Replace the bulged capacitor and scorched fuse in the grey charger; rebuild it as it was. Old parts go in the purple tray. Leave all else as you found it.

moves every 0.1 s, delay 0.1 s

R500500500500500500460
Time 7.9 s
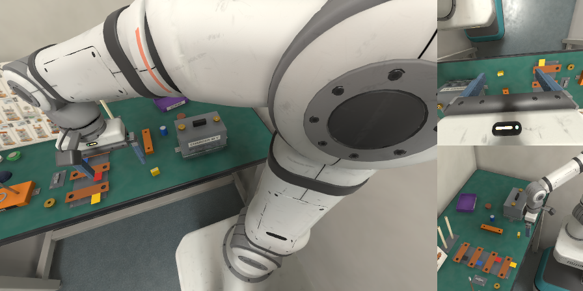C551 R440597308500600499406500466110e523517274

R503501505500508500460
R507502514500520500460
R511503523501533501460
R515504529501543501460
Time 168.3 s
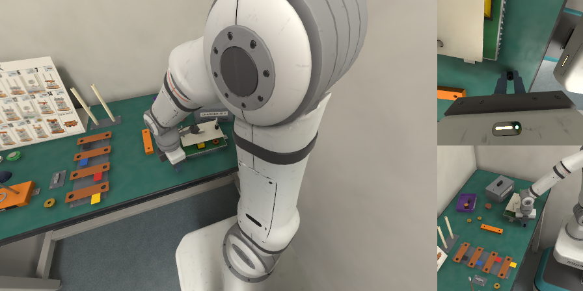C551 R464638334500600500558500419013e514518285

R502456510500503500500
R503457516500505500500
R504462526500508499500
R505467533500511499500
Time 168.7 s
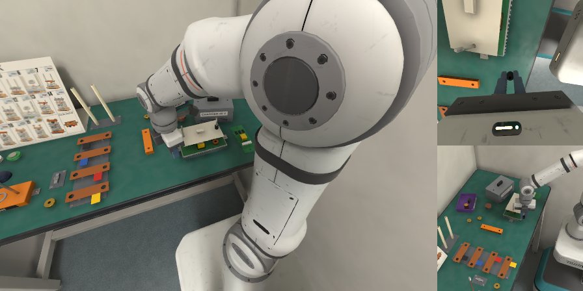C551 R465620338499600500555500417013e520517279

R506472538500512500500
R507477539500512500500
R506484534501510500500
R504491525501508500500
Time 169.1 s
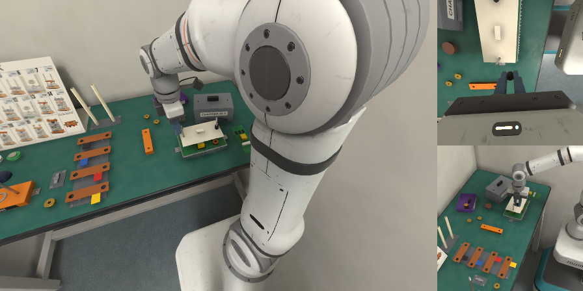C551 R467608354500600499540500409013e518518283

R502495513
hold
hold
hold
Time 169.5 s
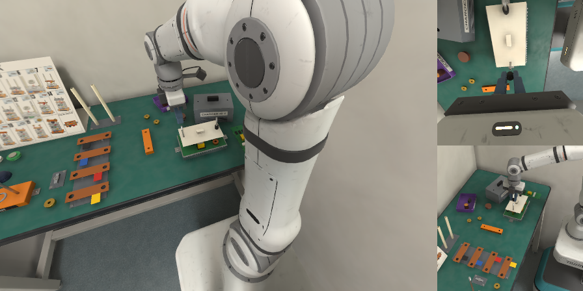C551 R469605361500600500534500406013e517518286

R500509500
R501517500
R501517501
R500514500
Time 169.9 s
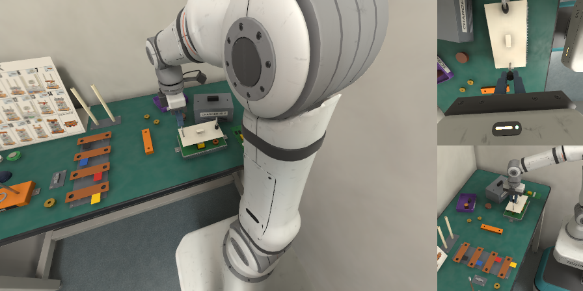C551 R469609360500600500534500406013e516518287

R500520500
R500526500
R500518500
R500506500
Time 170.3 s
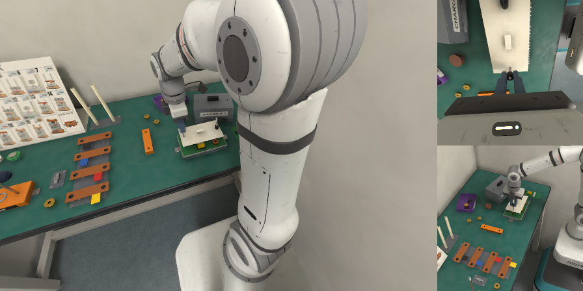C551 R469617361500600500534500406013e514519290

hold
hold
R500507500
R500514500
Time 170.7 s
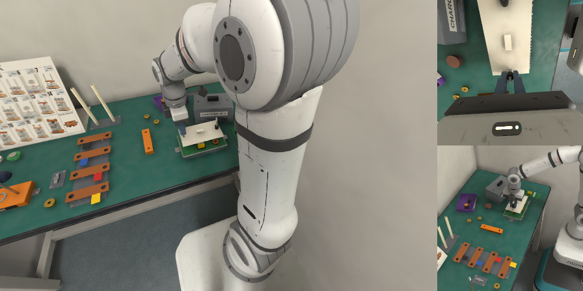C551 R469619361500600500534500406013e514519291

R500515500
R500511500
R500506499
hold
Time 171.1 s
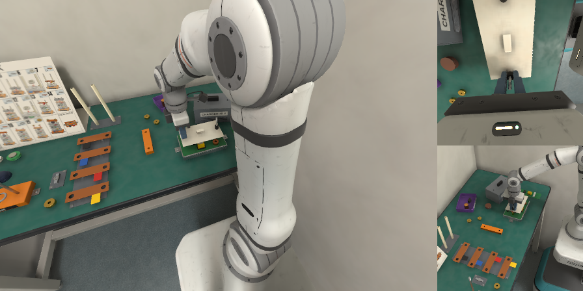C551 R469625361500600500534500406013e512520293

R500502500
hold
R500502500499500500513
hold
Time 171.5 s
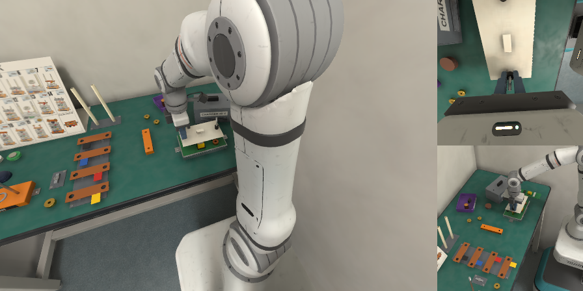C551 R469625361500600500534501406013e512520293

hold
hold
hold
hold
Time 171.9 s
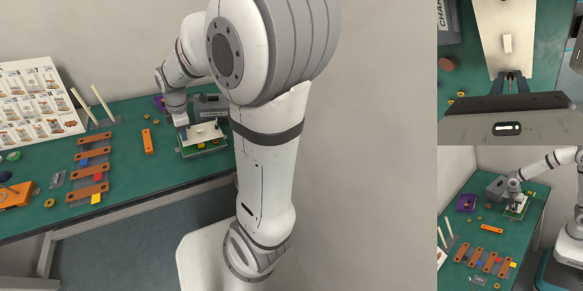C551 R469625361500600500534500406026e512520293

R500497500
R500487500
R500473500
R500459500501501500500
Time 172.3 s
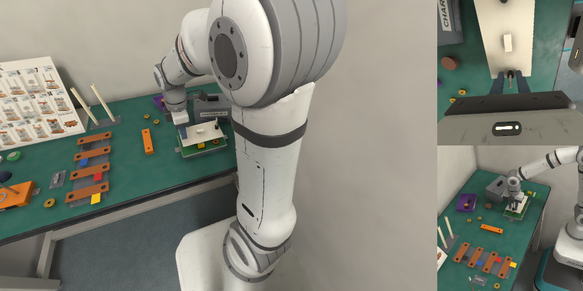C551 R469622361500600500534500406026e513519292

R504453500501503500511
R520464504500515500500
R537481508499528500500
R548496511499537500500
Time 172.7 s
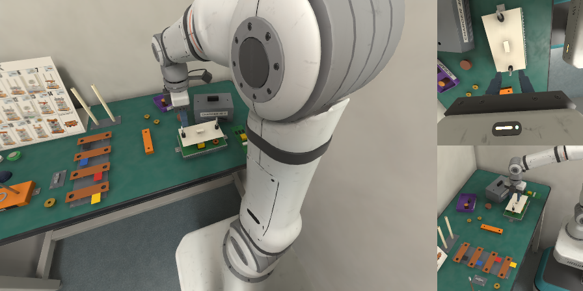C551 R474605362500600500519500402037e518518286

R552503511500540500500
R553508511500540499500
R552511511500540499500
R551515512500539499500
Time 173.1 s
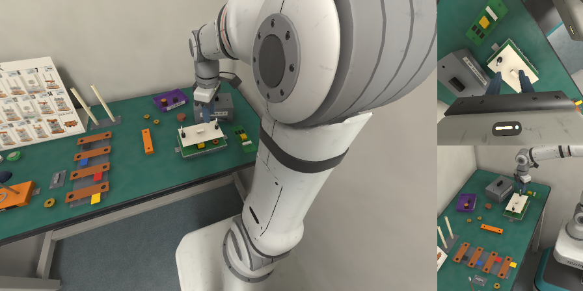C551 R496607366500600500462500407037e522517283

R551519511500538500500
R549524511500537500500
R546528510500535499500
R537536508500529499500
